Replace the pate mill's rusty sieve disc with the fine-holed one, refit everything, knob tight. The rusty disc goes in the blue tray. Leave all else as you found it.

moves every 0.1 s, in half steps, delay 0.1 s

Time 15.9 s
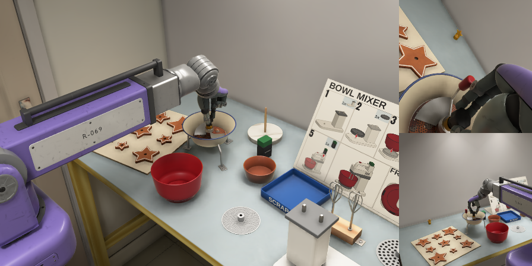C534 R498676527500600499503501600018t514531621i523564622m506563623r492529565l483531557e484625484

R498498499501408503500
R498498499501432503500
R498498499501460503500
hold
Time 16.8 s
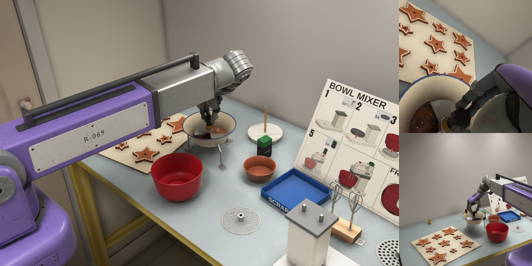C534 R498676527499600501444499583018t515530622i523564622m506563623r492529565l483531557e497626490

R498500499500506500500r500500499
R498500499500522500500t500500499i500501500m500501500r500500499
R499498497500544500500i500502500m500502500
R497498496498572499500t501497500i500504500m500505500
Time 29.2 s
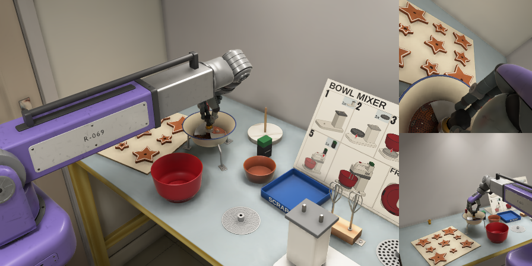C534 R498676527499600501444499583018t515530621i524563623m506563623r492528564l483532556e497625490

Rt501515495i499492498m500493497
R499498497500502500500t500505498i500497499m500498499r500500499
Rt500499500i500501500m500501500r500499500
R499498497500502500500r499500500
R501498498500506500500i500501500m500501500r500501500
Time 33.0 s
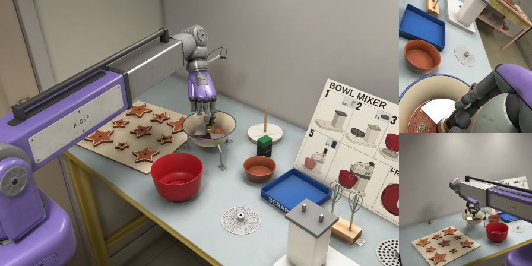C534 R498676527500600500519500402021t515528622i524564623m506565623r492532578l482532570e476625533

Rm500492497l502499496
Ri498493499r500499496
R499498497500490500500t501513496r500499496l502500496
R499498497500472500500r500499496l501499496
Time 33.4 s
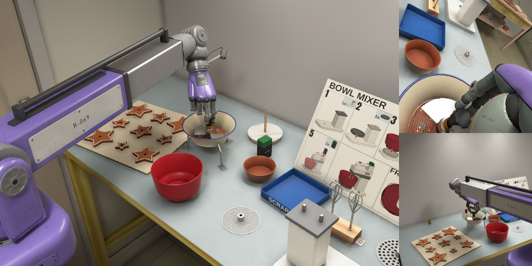C534 R498676528500600500519500402019t515530621i524564623m506564622r492530574l483531566e475625532

R499498497500444500500r500499496l501499496
R499498497502414501500t501514495i499492498r500499496l501499496
R499498497503394499500r500499496l501500496
R499498497501390498500t501516494m500492497r500499496
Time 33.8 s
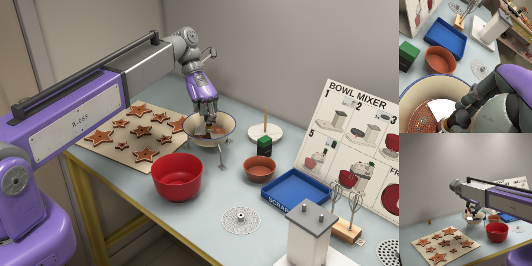C534 R498676527499600500561501421019t515530621i524564623m506564622r492529570l484530561e464625523

R499498497501388498500t502518493i498490497m500491496r500499496
R499498497503388499500t502519493m500490496r500500496l500501498
R499498497503388499500
R499498497503388499500r500500497
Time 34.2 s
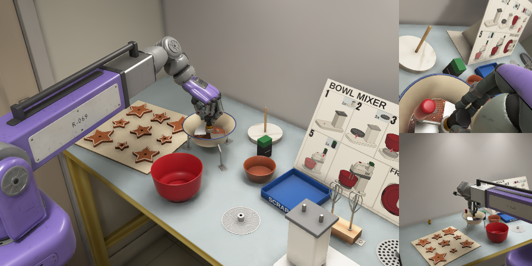C534 R498676527499600500599501486019t516530621i523564623m506564622r492528566l484531557e457625504

R499498497503386499500
R498498499503388499500
R498498499503388499500
R499498497503388502500
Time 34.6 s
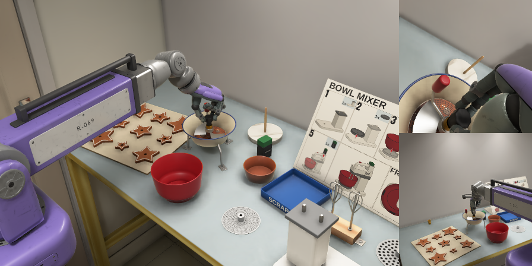C534 R498676527499600499585501553018t515531621i523564623m506564622r492528565l483531556e461625490

R499498497503388502500
R498498499503386502500
R498498499503388502500
R498498499502388501500
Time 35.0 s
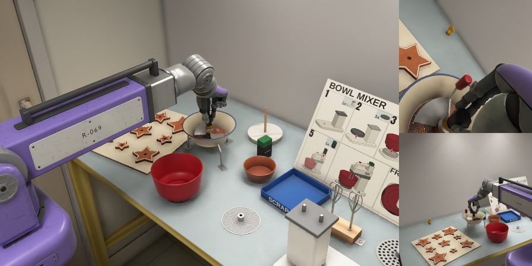C534 R498676527500600499512501599018t515530621i523564623m506564622r492528565l483531556e482625483

R498498499502398501500
R498498499502416501500
R498498499501446503500
R498498499499476502500
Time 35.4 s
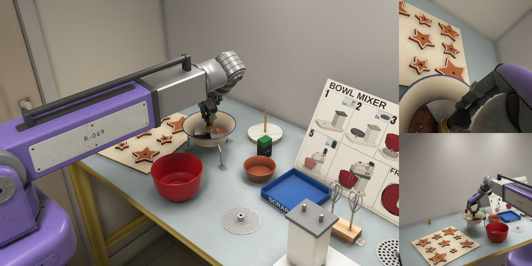C534 R498676527500600501454500589019t515530621i523564623m506563622r492528565l483531556e494625488

hold
R498498499500500500500
hold
Rt501515495i499493499m499493498
Rt500505499i500498500m500498500
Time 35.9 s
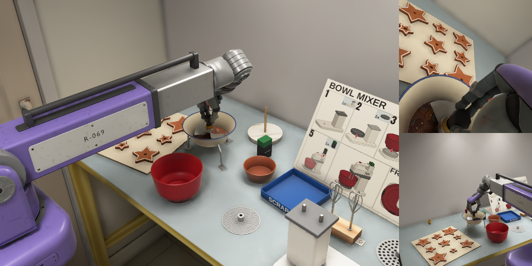C534 R498676527499600501444499583019t515530621i523564623m506563622r492528565l483531556e497625491

R498498499500504500500t500499500i500501500m500501500r500501500
Rr500500501
R499500497498508499500i500501500r500499500
R499500497498522499500t500500499i500501500m500501500r500500499
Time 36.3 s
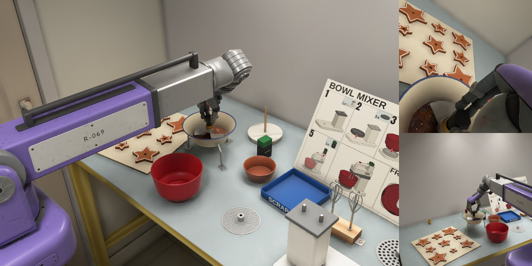C534 R498675528499600501445499583022t515527622i523565623m506564623r492529565l483531557e497625490

R499498497500542500500t500498500i500503500m500504500r500500499
R499498497500572500500t501497500i500503500m500505500
R499498497500598500500m500503500
R499498497501610498500i500502500m500502500r500500503l500500505
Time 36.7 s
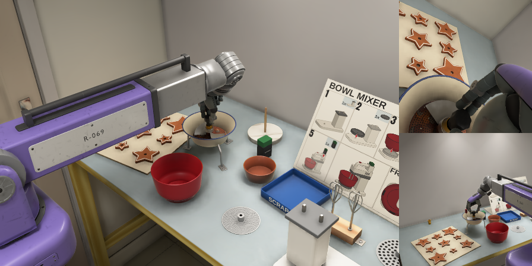C534 R498676528499600499479500598028t515525621i523568623m506569623r493528565l483531557e486625484

R499498497499612497500i500502500r499500503l499500505
R499498497499612497500i500502500m500501500r499502508l499500509
R500498500501612498500m500501500r499501506l499500505
R500496500501612498500r500501505l500500506
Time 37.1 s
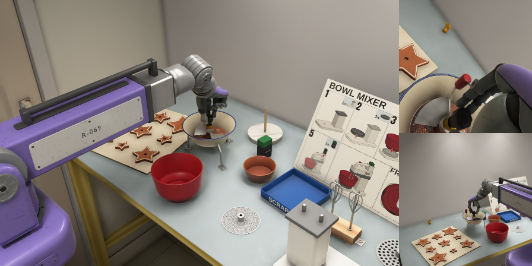C534 R498676527498600499545502589030t515524621i524570623m506570623r492529570l482531562e471625484

R500496500499612497500r500501503l500500505
R500496500497614496500r500501503
R500498500497614496500l500501502
R503498499499614497500r500501502l500501502
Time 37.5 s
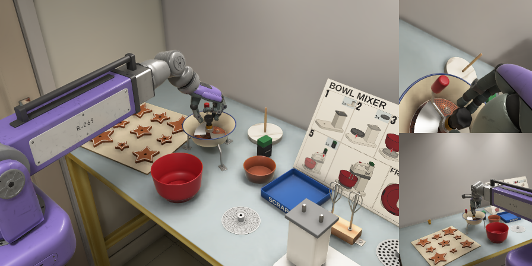C534 R498676527498600500598502522031t515524621i524570623m506571623r492530577l482531569e457625499

R503496499498614499500
R503496499498612499500l500501502
R501498498497612501500
R501498498497614501500
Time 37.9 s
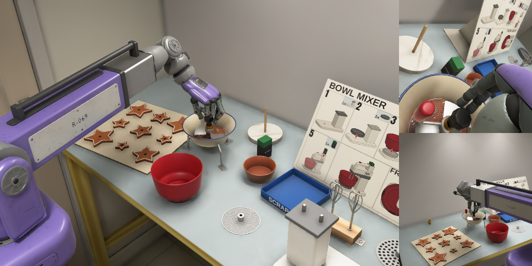C534 R498676528499600502585501447031t515524621i524570623m506571623r492531578l482532570e461625519

R501498498497610501500
R501496498497592501500
R502498497497568501500
R502498497497540501500
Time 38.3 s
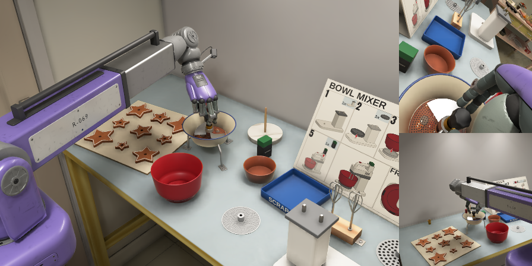C534 R498676528500600501536501407031t515524621i524570623m506571623r492531578l482532571e471625530

hold
hold
hold
Rt500502500i500497500m500497500
Rt500504500i500496500m500496500
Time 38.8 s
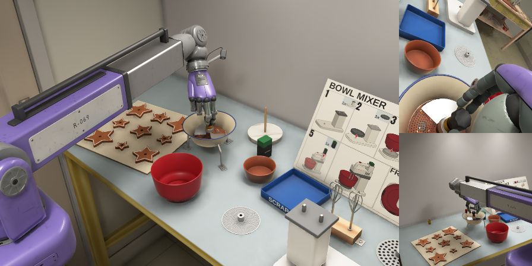C534 R498676527500600500519500402031t515524621i524570623m506571623r492531578l482532571e475625533

Ri500495500m500496500
Rt499503500i500495500m500496500
Rt499503501i500495500m500496501
Rt500498500i500498500m500496500
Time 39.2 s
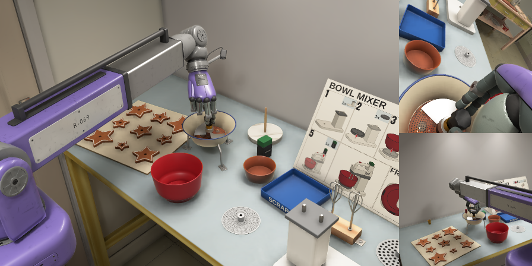C534 R498676527500600500519500402023t515528622i524565623m506566623r492531578l482532571e475625533

Rt500502499i500497499m500499499
Rt501511497i499494499m500496498r500499497l501500498
Rt502519494i498490498m500492496r500499496l502499496
Rt502520493i498488497m500490496r500499496
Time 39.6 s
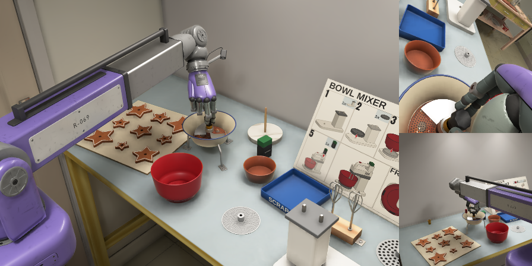C534 R498676527500600500519500402021t515528622i524564623m506564623r492531578l482532570e475625533

R499498497500490500500t502520493i498487497m499489496r500499496l502499496
R499498497502472501500r500499496l502499496
R499498497502444501500r500499496l501499496
R498498499502416501500r500499496l501499496
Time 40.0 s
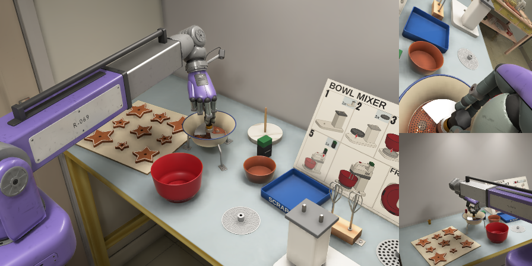C534 R498676527500600500527500404018t515529622i523563623m506563622r492530573l483531565e474625532

R498498499501396498500r500499496l501500497
R498498499501388498500r500499496l501500497
R497498498501388498500r500499496l500500498
R497498498501388498500r500499496l500500498
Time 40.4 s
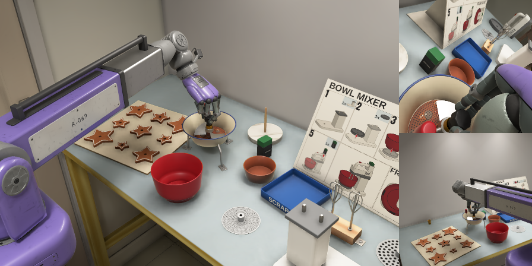C534 R498676527499600500581501441018t515529622i523562623m505563622r492529569l484530560e461625519

R497498498503388499500
R497498496503386499500
R497498496503388499500r499501498l500501499
R497498496503388499500
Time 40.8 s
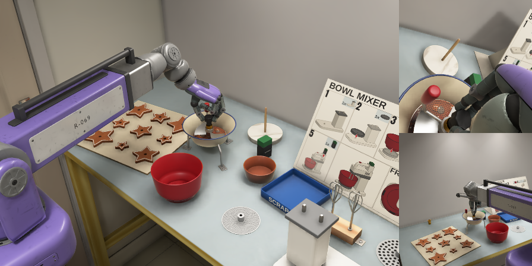C534 R498676528499600500599501516018t515529622i523563623m505563622r493528566l483530558e457625499

R497498496503386499500
R497498496503388499500r500501497
R499496497502388501500
R499496497502386501500
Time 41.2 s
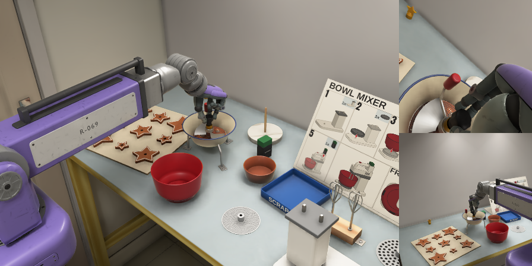C534 R498676528500600499551501586018t515529622i523563623m505563623r492529564l483531557e472625484

R499496497503388502500
R499496497503388502500
R499494497502398501500
R499494497502416501500
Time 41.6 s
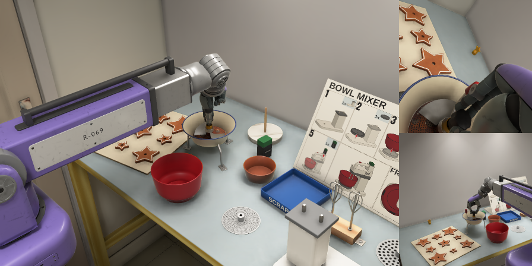C534 R498675528500600500476500597018t515529622i523562623m505563622r492529564l483531556e490625486

R501494498501444503500
Rt501521492m501492497
hold
R499494497
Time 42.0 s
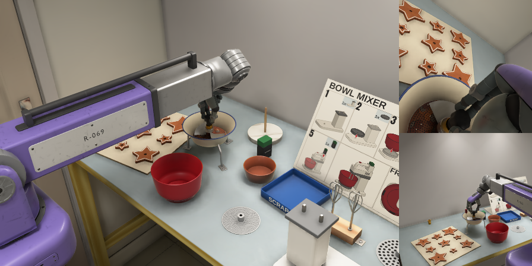C534 R498675528500600500446500584018t515529622i523562623m506562622r492529564l483531556e496625490

hold
Rt501516495i499491498m499493497r500500499
Rt500505498i500497499m500498499
Rt500499500i500501500m500501500r499500500
R499496497500502500500r499500500
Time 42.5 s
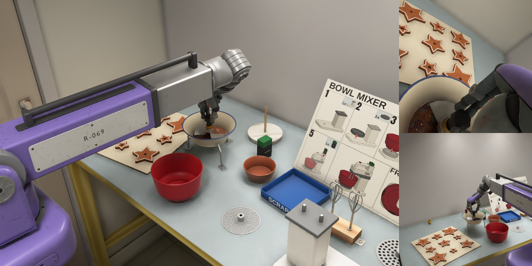C534 R498675528499600500446500584021t515528622i524563623m506564623r492529564l483531556e497625490

R499496497500506500500i499501500m500501500r500500499
R499498497500522500500t500499500r500500499
R499498497500542500500t500497500i500503500m500503500
R499498497500572500500t501495500i500508500m500506500r500500503l500500504
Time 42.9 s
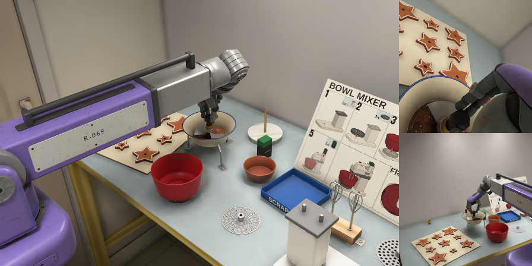C534 R498675528499600500460500591024t514526622i523565623m506566623r492529564l483531556e493625488

R499498497500596500500t501497500r500501506l500500505
R499498497500608500500t501500500i500504500l500501509
R498500499499610497500t500501500l500500505
R498500499499610497500i500499500r499501503l500500506
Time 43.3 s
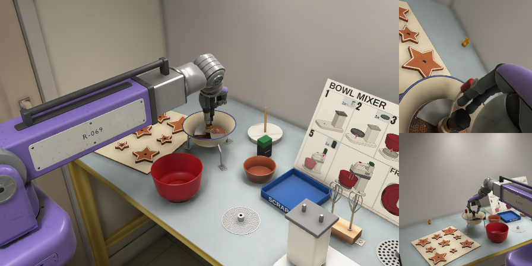C534 R498675527498600500520501598033t515524622i524572623m506571623r492530570l482531563e480625483

R498498499499612497500r499501503l500500505
R498498499501612498500r499501503
R500498500499612497500r500501503
R501498498499612497500r500500502l501501502
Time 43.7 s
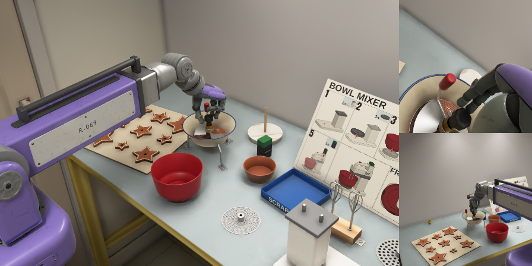C534 R498675527498600500588502547032t515524622i523571623m506571623r491531575l482531568e460625491

R503498499499612497500r500500502l501501502
R501498498498612499500r500500502
R501498498496612500500l500501502
R501498498496612500500
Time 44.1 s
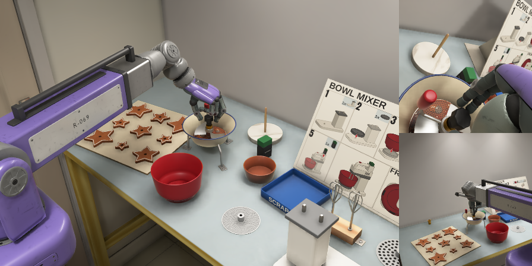C534 R498675527499600502598501481032t515524622i523571623m506571623r492531577l482532570e457625504

R500500500497608501500
R500500500497592501500
R501498498497570501500
R499498497497540501500
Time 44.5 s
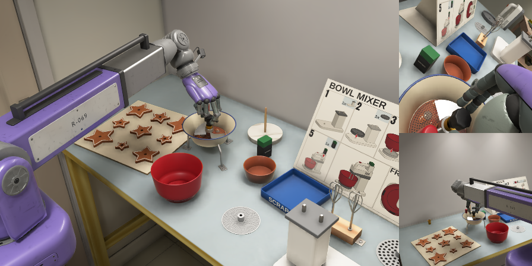C534 R498675528500600501564501423032t515524622i523571623m506571623r492531578l482532571e463625523

R499498497497516501500
hold
hold
Rt500502500i500497500m500497500
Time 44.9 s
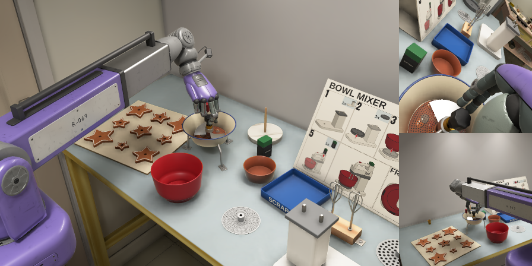C534 R498675528500600500554500416032t515524622i523571623m506571623r492531578l482532571e467625527

Rt500505500i500494500m500494500
Rt500505500i500494500
Rt500505500i500494500m500494500
Rt500505500m500494500
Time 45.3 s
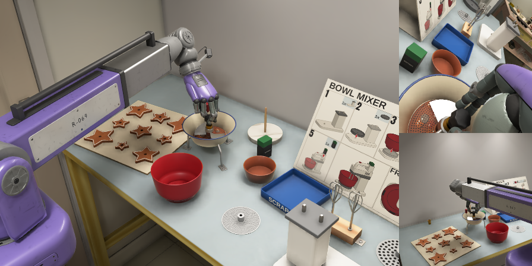C534 R498675528500600500554500416023t515528622i524566623m506566623r492531578l482532571e467625527

Rt500504499m500497499
Rt501512496i499493499m500494497r500499497l501500498
Rt502519492i498489497m499491495r500499496l502499496
R501498498502496501500t502521492i498488497m499489495r500499496
R501498498502480501500t502521492i498487497m499488496r500499496l502499496
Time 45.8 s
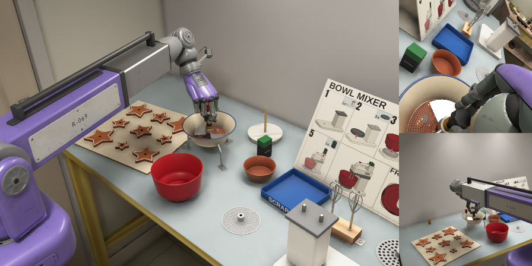C534 R498675528500600500555500416019t515530622i523564623m506564623r492531575l483531567e467625527

R499498497500460500500r500499496l502500496
R499498497500432500500r500499496l501499496
R499498497502408501500r500499496l501499496
R499498497503396499500r500499496l501499496
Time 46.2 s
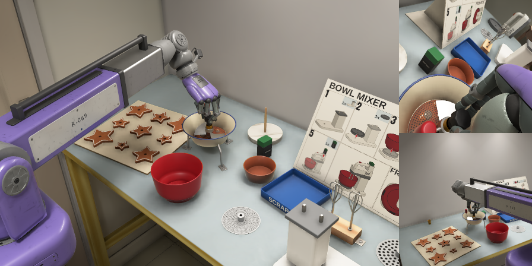C534 R498675527499600500580501439018t515530622i523563623m506563623r492530571l483530563e462625522

R499498497501394498500r500499496
R498498499501394498500r500499496l500501498
R498498499503394499500r500499496
R497500496502394501500
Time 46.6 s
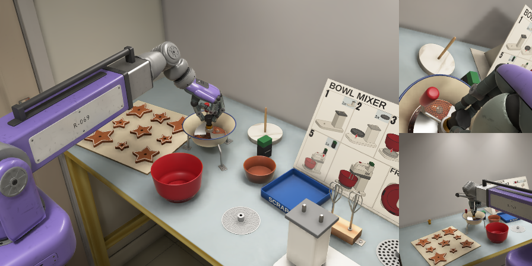C534 R498675528499600499600501509018t515530622i523563623m506563623r492528567l483530559e457625503

R497498496502392501500t503522492r500500497l500501499
R499498497503394499500
R499498497504394500500
R499498497503394502500
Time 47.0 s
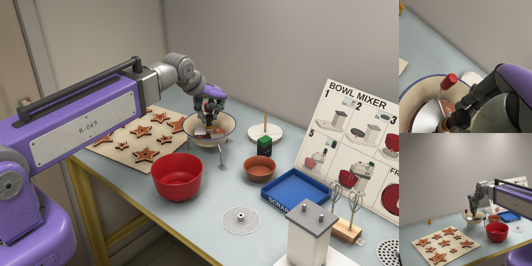C534 R498675528500600499567501574018t515530622i523563623m506563623r492528565l483531557e464625487

R499496497502394501500r499501498
R499496497502394501500
R499496497502396501500
R499496497501410503500
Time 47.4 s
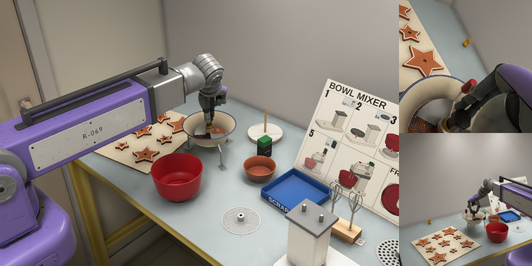C534 R498675527501600500491500600018t515530622i523563623m506563623r492529564l483531557e484624484

R501496498501430503500
R500496500501460503500
hold
hold
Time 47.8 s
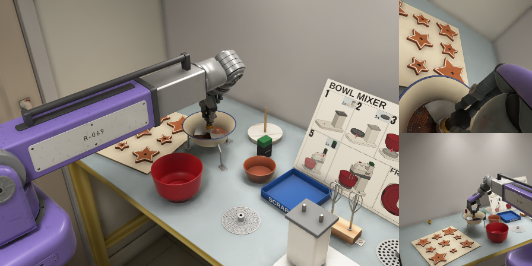C534 R498675528500600500460500592018t515529622i523563623m506563623r492529564l483531557e493624488

R499498497
hold
R499494497
R499484497
R499466502504502497500
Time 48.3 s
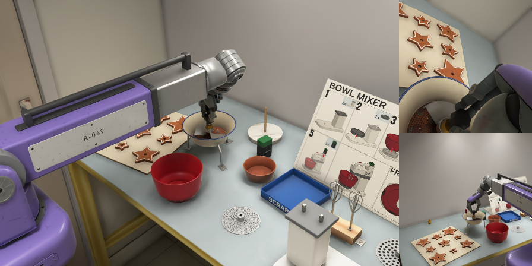C534 R498673528500600500460500592018t515529622i523563623m506563623r492529564l483531557e493623488

R501448507507506495500
R500440525512512491500
R500446548519518486500
R504466575530524483500
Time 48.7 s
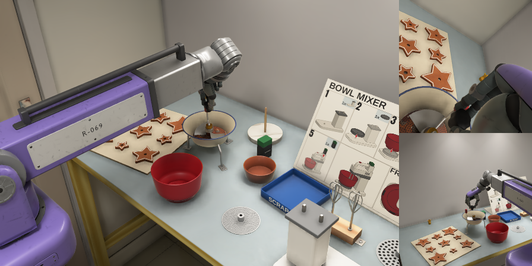C534 R498664531504600506465496594018t515529622i523563623m506563623r492529564l483531557e491617487

R505494597538530482500
R507518611541538484500
R506534616539544492500
R506544616530546503500
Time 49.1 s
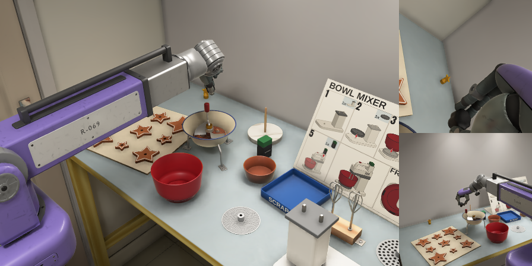C534 R500664553519594527486476596018t515529622i523563623m506563623r492529564l483531557e482621493

R508554617520546513500
R509560615503546523500
R508566612489544528500
R509572603476542530500
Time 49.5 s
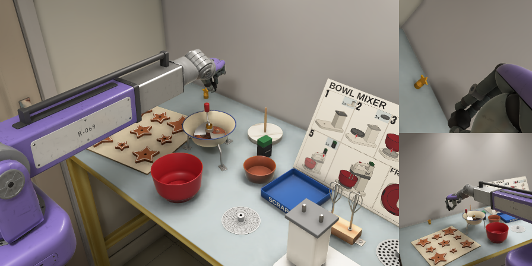C534 R502677579516595526524471593018t515529622i523563623m506563623r492529564l483531557e476635519

R510582593470538529500
R509582569470530525500
R504576546477522517500
R502560524483514509500
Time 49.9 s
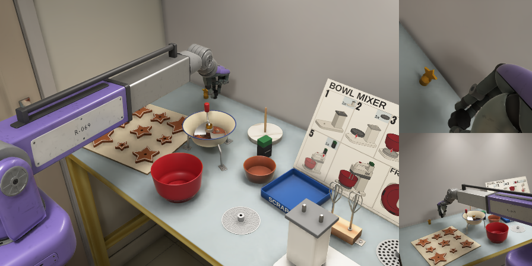C534 R503692593503600507545493589018t515529622i523563623m506563623r492529564l483531557e479640539

R501542510490508506500
R502530501
R501520498499502502500
R499514497500502500500
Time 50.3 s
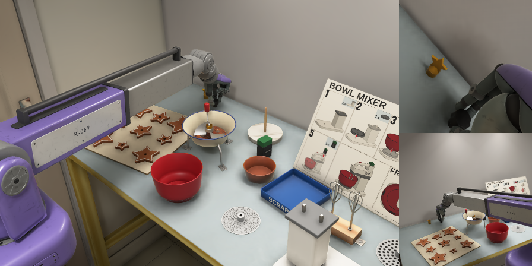C534 R504701595499600500550500587018t515529622i523563623m506563623r492529564l483531557e480646547

R499508497
R499504497
hold
hold
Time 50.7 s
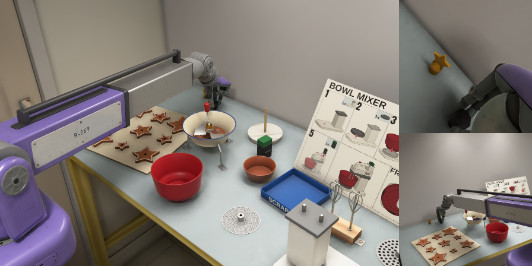C534 R503703595499600500551500586018t515529622i523563623m506563623r492529564l483531557e480649548

Rt501511497i499494499m500495498r500500499
R501498498500502500500t500501500i500501500m500501500r500500501
Rt500499500r499500500
R499498497500504500500i500501500m500501500r500500499
Rt500500499i500501500r500500499
R500498496500502500500t500499500m500501500
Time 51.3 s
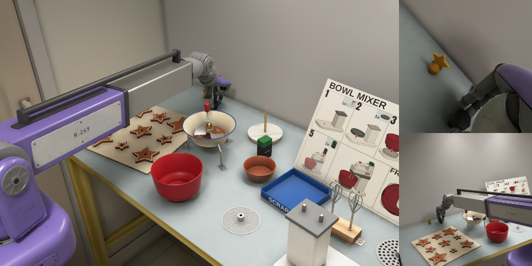C534 R503703595499600500552500585022t515527622i524564623m506564623r492529565l483531557e480648548

R502498497500502500500t500496500i500505500m500505500r500500501l500500501
R501496498500504500500t501494500i500507500m500509500r500501505l499501504
Rt501496500i500506500m500506500r500501506l500500506
R499494497500502500500t500499500i500502500l500500509
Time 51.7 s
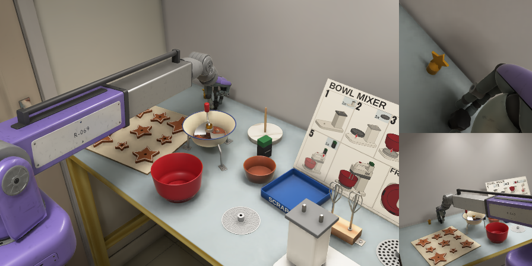C534 R504703595499600500554500584030t515524622i524569624m506569623r492529566l482531558e479648548

R500488496t500501500i500500499m501500499r499502508l500501507
R499476497r499501503
R499462497t500501500r500501503
R499454497r500501503l500501502
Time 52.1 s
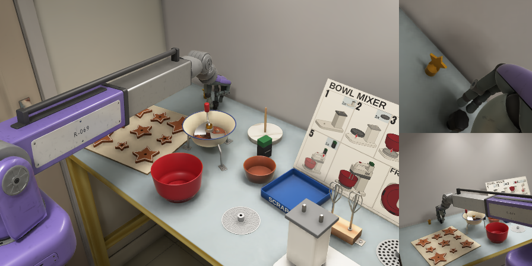C534 R503701595499600500555501584033t515523622i524571623m506572623r491531575l482532567e479647548

R502458497
R501470498l500500503
R501482498
hold
